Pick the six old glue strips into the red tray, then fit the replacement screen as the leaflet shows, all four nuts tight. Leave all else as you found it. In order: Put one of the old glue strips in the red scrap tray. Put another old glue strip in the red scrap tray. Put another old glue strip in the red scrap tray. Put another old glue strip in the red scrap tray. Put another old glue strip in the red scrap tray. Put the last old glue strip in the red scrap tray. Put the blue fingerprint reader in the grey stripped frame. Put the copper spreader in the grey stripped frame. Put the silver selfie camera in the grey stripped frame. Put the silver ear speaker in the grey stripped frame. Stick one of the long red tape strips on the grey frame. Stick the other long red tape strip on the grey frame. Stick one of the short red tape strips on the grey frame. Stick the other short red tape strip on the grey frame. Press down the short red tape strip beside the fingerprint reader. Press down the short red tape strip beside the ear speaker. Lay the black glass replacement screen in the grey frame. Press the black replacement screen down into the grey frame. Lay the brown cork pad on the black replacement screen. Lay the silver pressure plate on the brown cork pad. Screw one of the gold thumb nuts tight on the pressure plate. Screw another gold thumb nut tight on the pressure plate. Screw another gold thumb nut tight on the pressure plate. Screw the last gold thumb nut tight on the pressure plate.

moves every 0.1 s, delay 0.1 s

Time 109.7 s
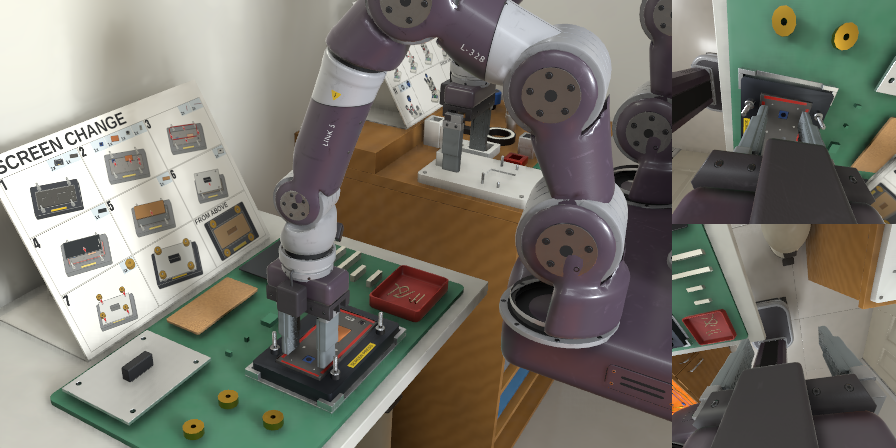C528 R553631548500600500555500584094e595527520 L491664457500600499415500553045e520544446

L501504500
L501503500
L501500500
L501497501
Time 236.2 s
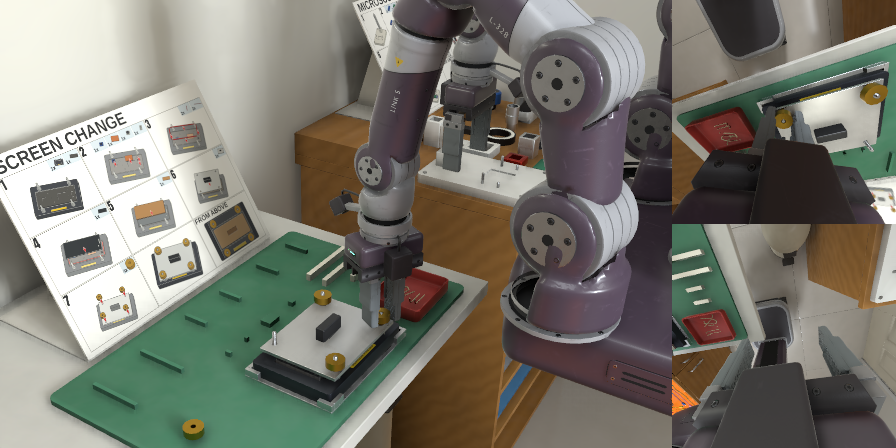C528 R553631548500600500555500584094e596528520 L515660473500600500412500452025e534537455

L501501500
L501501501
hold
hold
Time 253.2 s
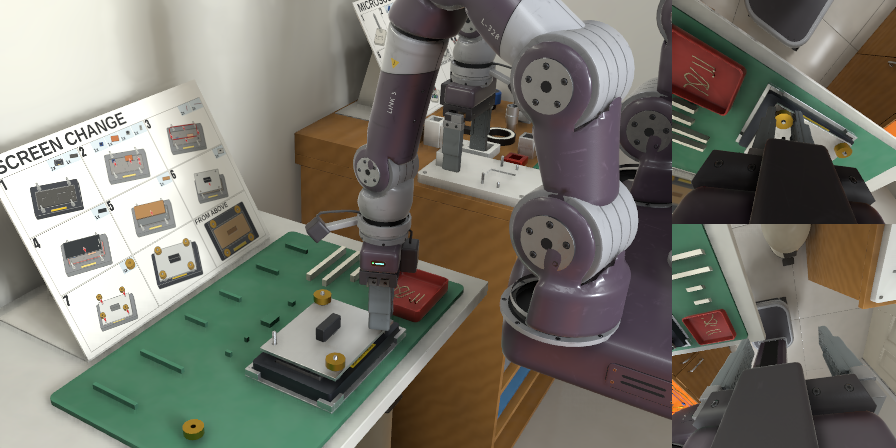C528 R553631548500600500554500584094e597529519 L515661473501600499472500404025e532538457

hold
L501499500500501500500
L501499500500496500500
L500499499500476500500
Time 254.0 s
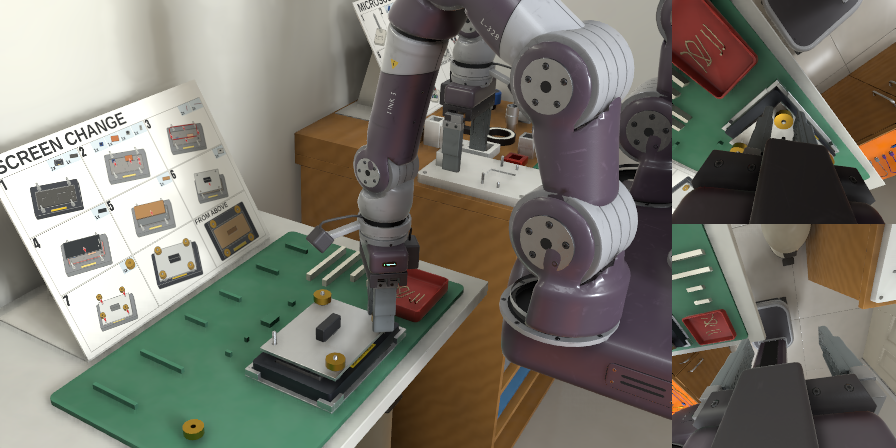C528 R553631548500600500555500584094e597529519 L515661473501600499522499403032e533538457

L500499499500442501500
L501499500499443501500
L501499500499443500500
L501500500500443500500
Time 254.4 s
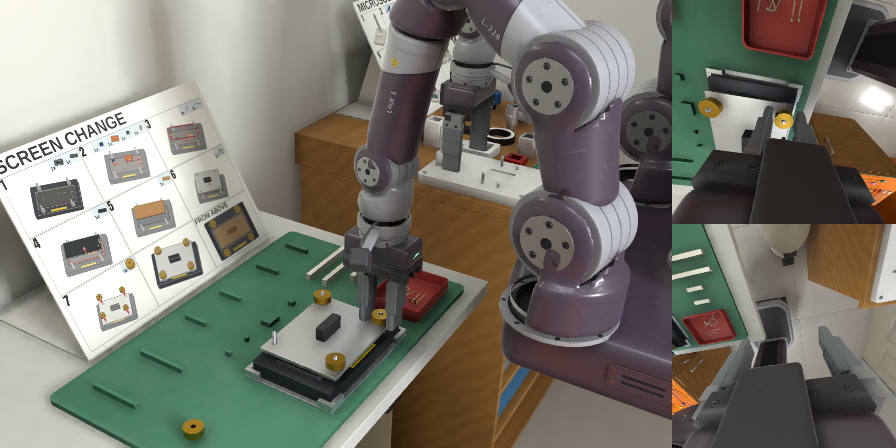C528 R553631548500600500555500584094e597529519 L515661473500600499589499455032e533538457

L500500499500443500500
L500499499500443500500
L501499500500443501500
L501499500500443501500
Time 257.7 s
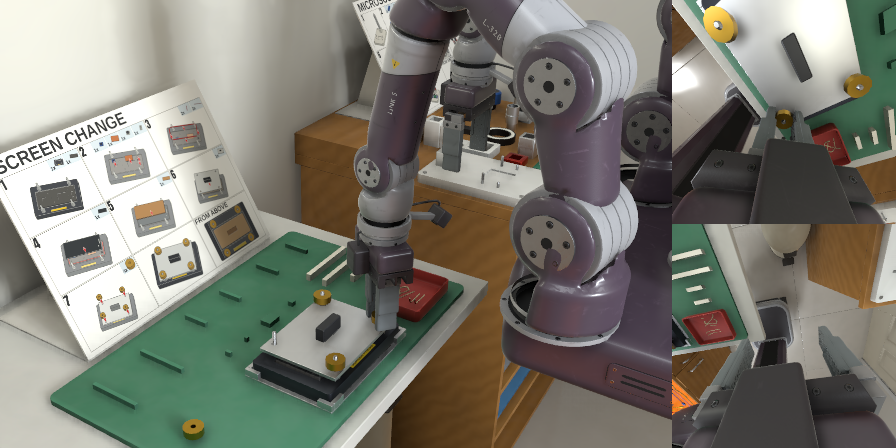C528 R553631548500600500554500584094e597529519 L515661473501600499480501598025e533538457

L500500500500557500500
L500500500500557499500
L500500500500557499500
L500500500500557500500
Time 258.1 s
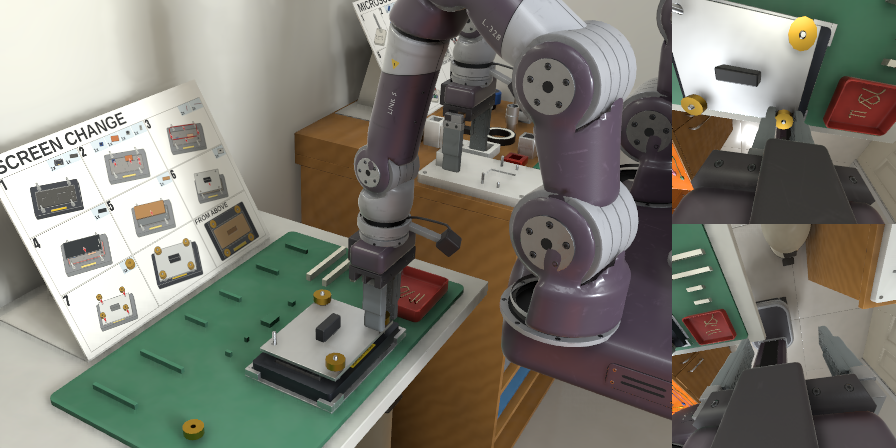C528 R553631548500600500554500584094e597529519 L515661473501600499563500578025e533538457

L500500500501557500500
L500500500501557500500
L500500500500557500500
L500500500500557500500
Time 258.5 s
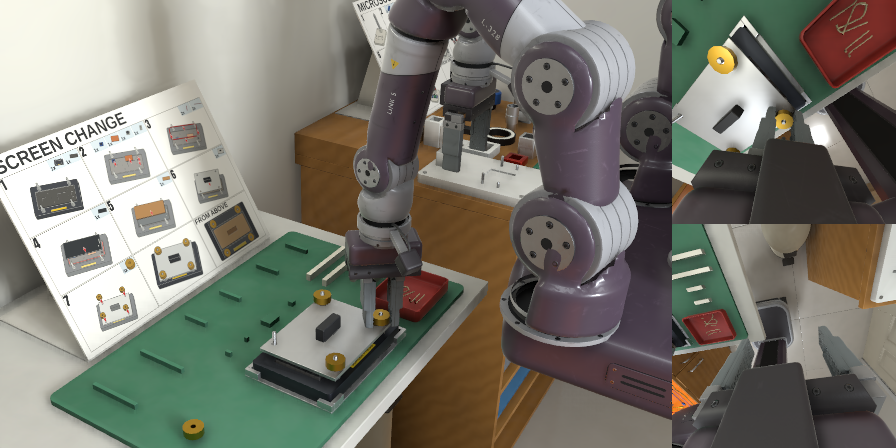C528 R553631548500600500554500584094e597529519 L515661473500600499600500501025e533538457

L500500500500557499500
L500500500500557499500
L501500500501557499500
L501500500501557499500
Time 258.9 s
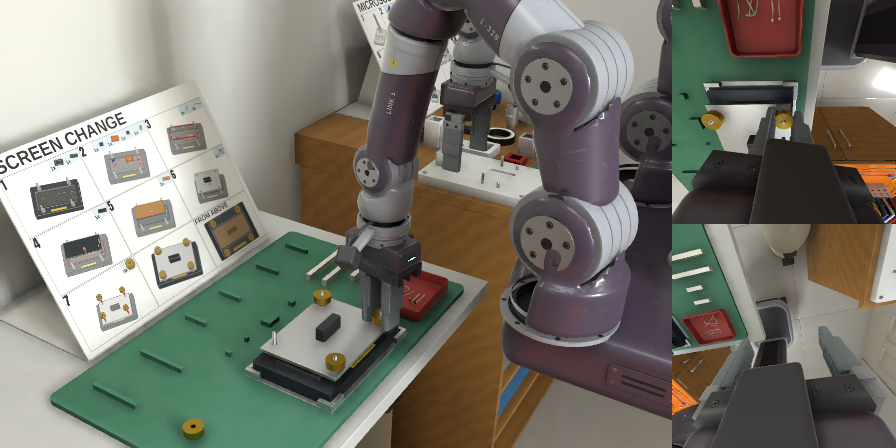C528 R553631548500600500555500584094e597529519 L515661473500600499564499423024e532538457

L500500500500557500500
L500500500500557500500
L500500500500553500510
L500500500500533500507
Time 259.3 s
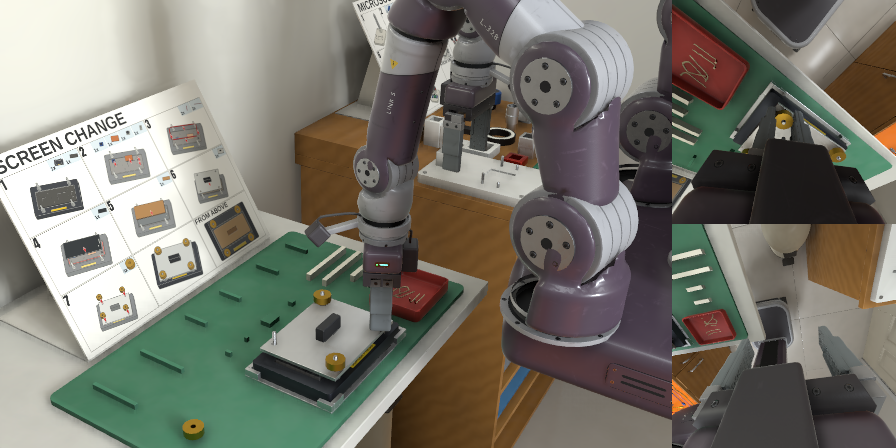C528 R553631548500600500555500584094e597529519 L515662473501600499482499402024e532538457

hold
L501499499
L501499499500496500500
L501499499500476500500
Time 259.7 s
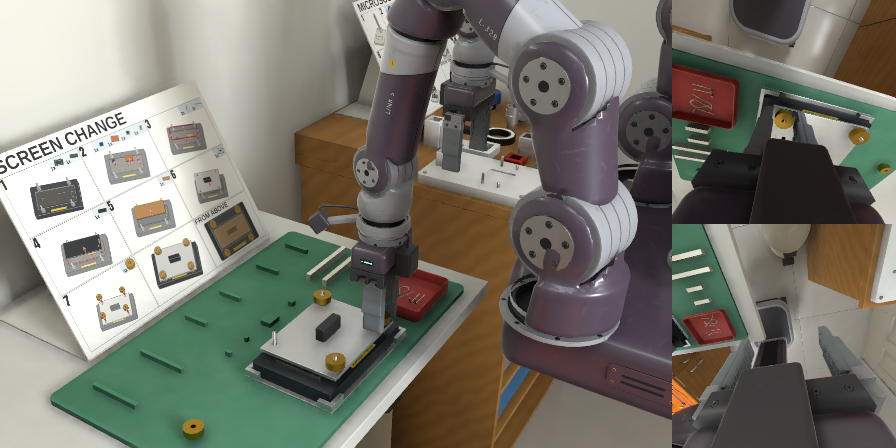C528 R553631548500600500555500584094e597529519 L515662473500600499454499411031e532538457

L501499499500454500500
L501500499500444500500
L501500500500443501500
L500499500500443501500
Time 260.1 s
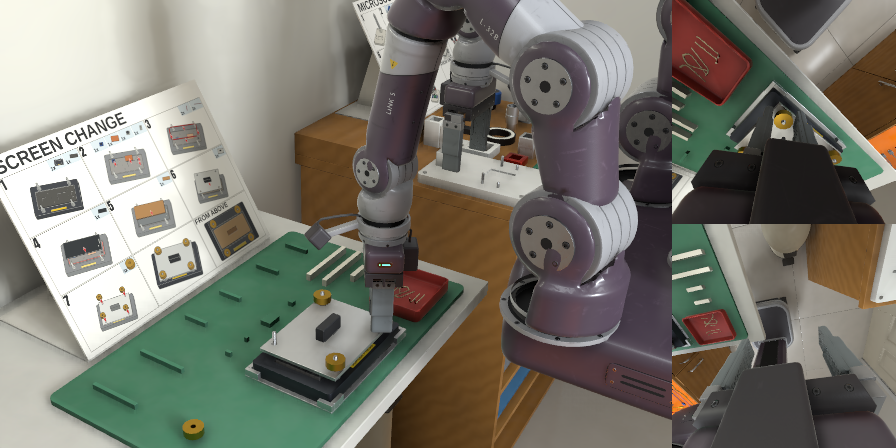C528 R553631548500600500555500584094e597529519 L515662473501600499511499401031e532538457

L500499499500443500500
L501499499500443500500
L501499500499443500500
L500499500499443500500
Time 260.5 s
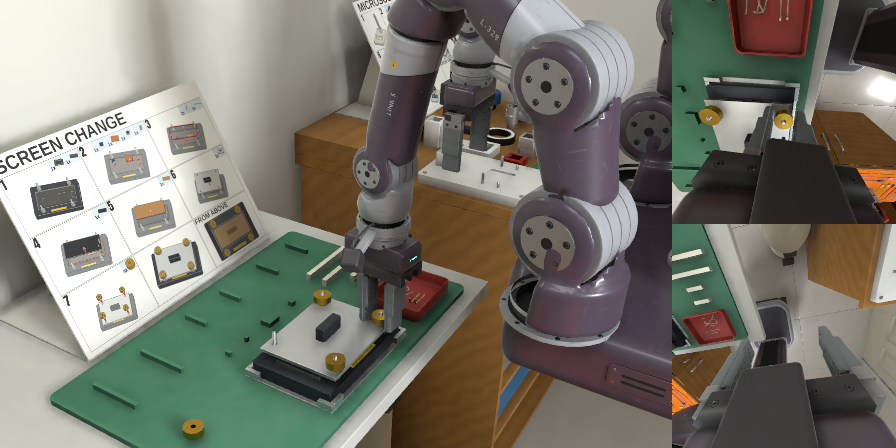C528 R553631548500600500555500584094e597529519 L515662473501600500584499445031e532538457

L500500500500443501500
L501500499500443501500
L501499499500444500500
L501499500500443500500
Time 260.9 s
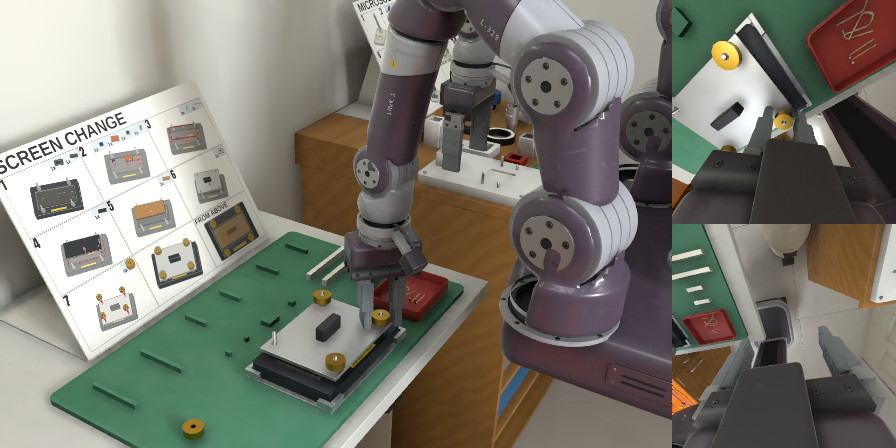C528 R553631548500600500555500584094e597529519 L515662473500600499595500530031e532538457

L500499500500443501500
L500499500500443501500
L501500500500443500500
L501500499500443500500
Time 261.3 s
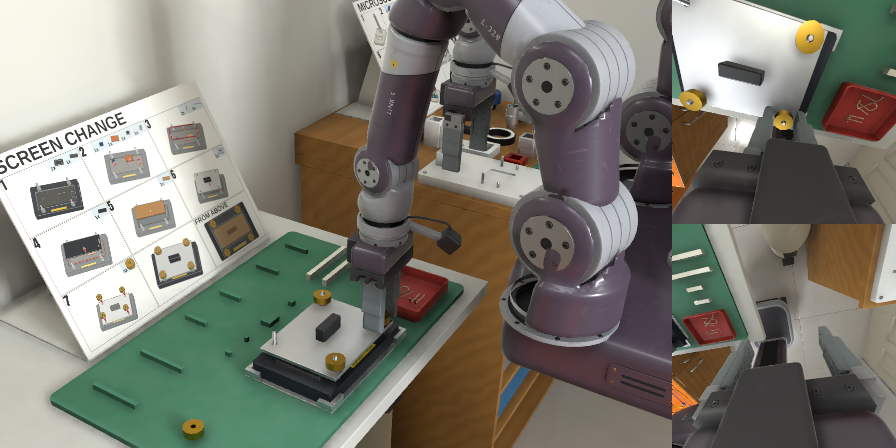C528 R553631548500600500555500584094e597529519 L515662473500600499538501593031e533538457

L501499499500443500500
L501499499500443500500
L500499500500443501500
L501500500500443501500
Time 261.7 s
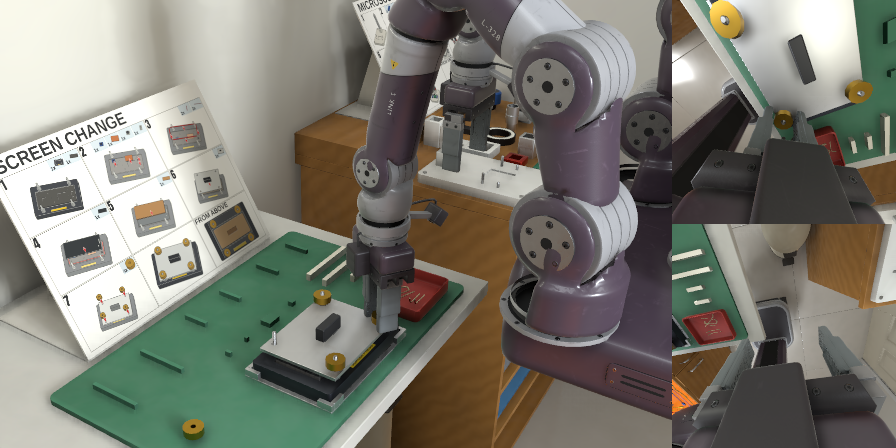C528 R553631548500600500555500584094e597529519 L515662473501600499453501588031e533538457

L501500499500443500500
L501499499500443500500
L500499500500443501500
L500499500500443501500
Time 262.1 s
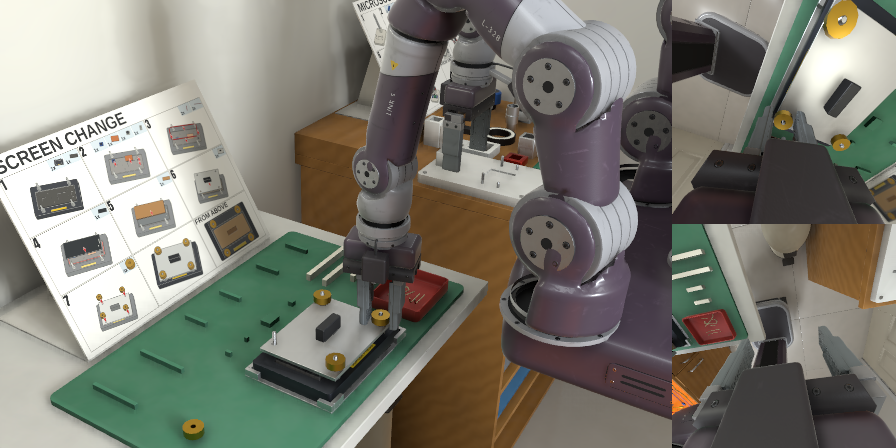C528 R553631548500600500555500584094e597529519 L515662473501600499402501519031e533538457

L501499499500447500483
L501500499500468500500
L501500499500489500500
hold
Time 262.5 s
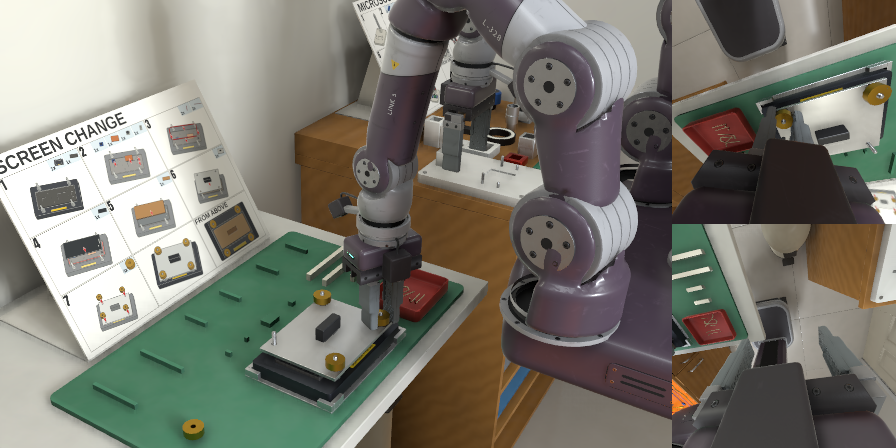C528 R553631548500600500555500584094e597529519 L515661473501600500413500450024e533538457

hold
hold
L501500499500524500500
L501500499500547500500
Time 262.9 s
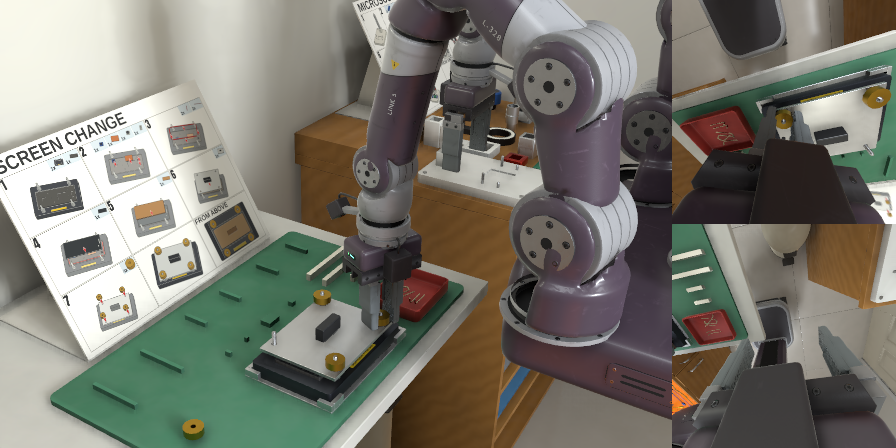C528 R553631548500600500555500584094e597529519 L515661473501600500411500454024e533538457

L501500499500554500500
L500500500500554500500
L500500500500554499500
L500500500500555499500
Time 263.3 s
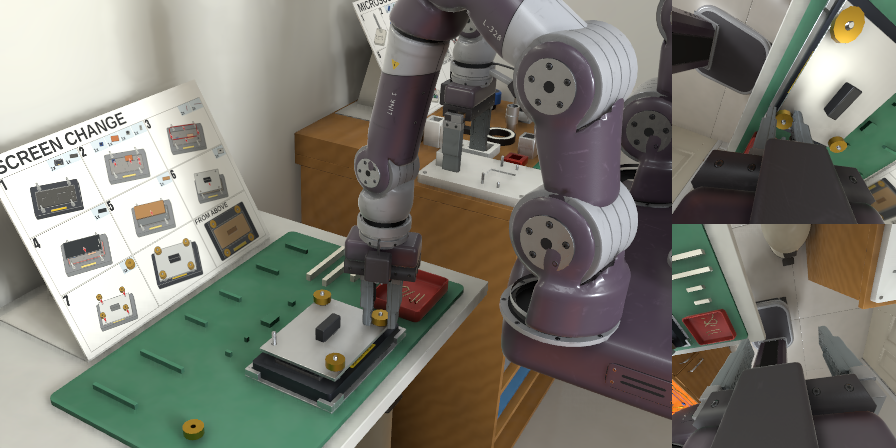C528 R553631548500600500554500584094e597529519 L515662473500600499406500534023e533538457

L500500500500555499500
L500500500500554499500
L500500500500554499500
L500500500500555499500
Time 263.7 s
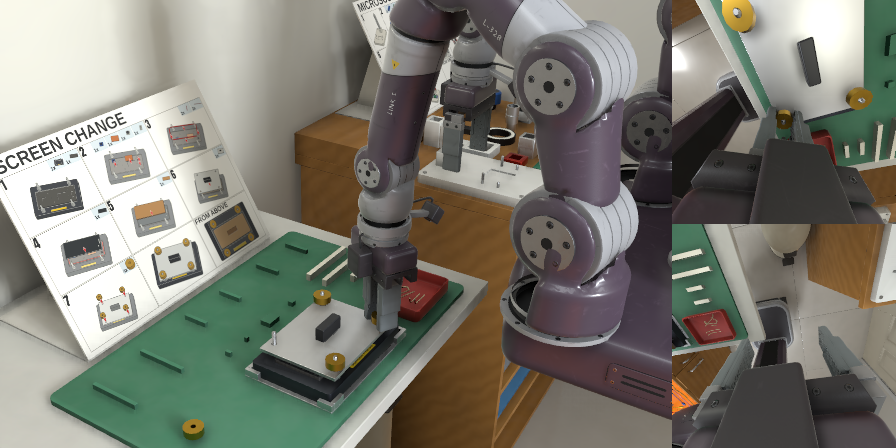C528 R553631548500600500554500584094e597529519 L515662473500600499463501593023e533538457

L500500500500555499500
L500500500500554500500
L500500500500554500500
L500500500500555500500
